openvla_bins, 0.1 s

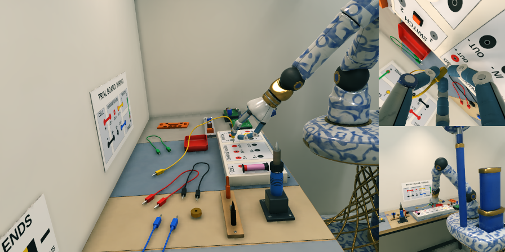R 165 21 1012, -62 66 42, 8 59 -81, 14, tips 0 -13 150, 17 10 147, -10 8 148. Base. Camera 1234, -8 -95 -31

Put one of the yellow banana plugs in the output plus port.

129 129 128 130 128 129 0 128 128 128 128 128 128 128 128 128 128 128 128
